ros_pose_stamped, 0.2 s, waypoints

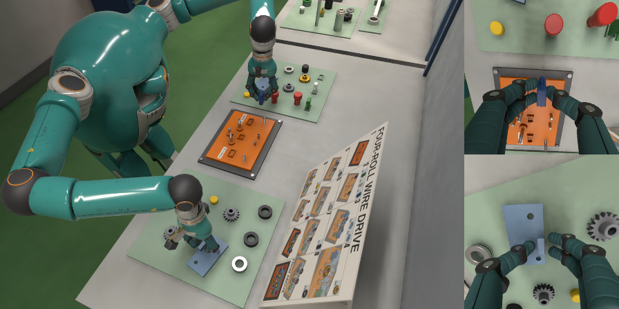R 511 -385 26, 1 1 -100, -97 23 -1, 17, tips 0 -18 145, 12 17 147, -12 17 147. L 479 130 99, 0 1 -100, 100 0 0, 7, tips 0 13 146, 12 -12 147, -12 -11 146. Base. Camera 768 -661 786, -31 57 -76, 91 41 -6
right_pose: {position: {x: 0.5111, y: -0.3851, z: 0.0263}, orientation: {x: -0.622, y: 0.783, z: -0.001, w: 0.006}}
right_gripper: {position: 0.0174}
right_thumb: {thumb_x: 0.0000, thumb_y: -0.0177, thumb_z: 0.1451}
right_index: {index_x: 0.0115, index_y: 0.0169, index_z: 0.1465}
right_middle: {middle_x: -0.0115, middle_y: 0.0169, middle_z: 0.1465}
left_pose: {position: {x: 0.4789, y: 0.1296, z: 0.0986}, orientation: {x: -0.706, y: -0.709, z: -0.002, w: 0.004}}
left_gripper: {position: 0.0070}
left_thumb: {thumb_x: 0.0000, thumb_y: 0.0125, thumb_z: 0.1455}
left_index: {index_x: 0.0115, index_y: -0.0117, index_z: 0.1467}
left_middle: {middle_x: -0.0115, middle_y: -0.0113, middle_z: 0.1463}
base: {forward: 0.0000, left: 0.0000, turn_left: 0.000}

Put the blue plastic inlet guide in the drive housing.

right_pose: {position: {x: 0.5113, y: -0.3843, z: 0.0259}, orientation: {x: -0.619, y: 0.786, z: -0.001, w: 0.006}}
right_gripper: {position: 0.0180}
right_thumb: {thumb_x: 0.0000, thumb_y: -0.0180, thumb_z: 0.1452}
right_index: {index_x: 0.0115, index_y: 0.0172, index_z: 0.1467}
right_middle: {middle_x: -0.0115, middle_y: 0.0172, middle_z: 0.1467}
left_pose: {position: {x: 0.4546, y: 0.0859, z: 0.0786}, orientation: {x: -0.718, y: -0.697, z: 0.004, w: 0.001}}
left_gripper: {position: 0.0000}
left_thumb: {thumb_x: 0.0000, thumb_y: 0.0007, thumb_z: 0.1405}
left_index: {index_x: 0.0115, index_y: -0.0018, index_z: 0.1428}
left_middle: {middle_x: -0.0115, middle_y: -0.0034, middle_z: 0.1433}
base: {forward: -0.0003, left: -0.0005, turn_left: -0.001}
